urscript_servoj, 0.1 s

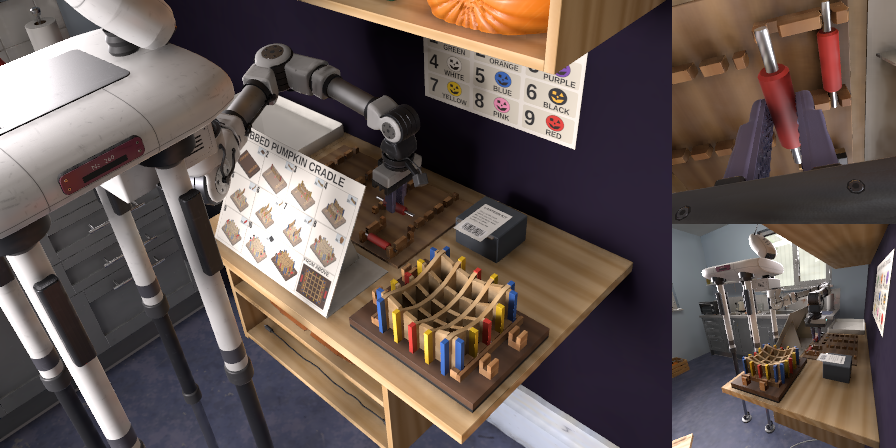R joints -25 101 92 120 81 90 -1, 587 -213 114, 1 13 -99, -100 5 0, 19. Torso joints 677. Base. Camera -325 -1027 1034, 52 59 -62, 68 -72 -11
servoj([-0.4317, 1.7672, 1.6067, 2.0874, 1.4160, 1.5786, -0.0169])
rq_move(211)
set_torso([0.677])
set_base([0.000, 0.000, 0.0000])

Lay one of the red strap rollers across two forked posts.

servoj([-0.3689, 1.8224, 1.5365, 2.0375, 1.3161, 1.6231, -0.1159])
rq_move(255)
set_base([0.000, 0.000, 0.0001])
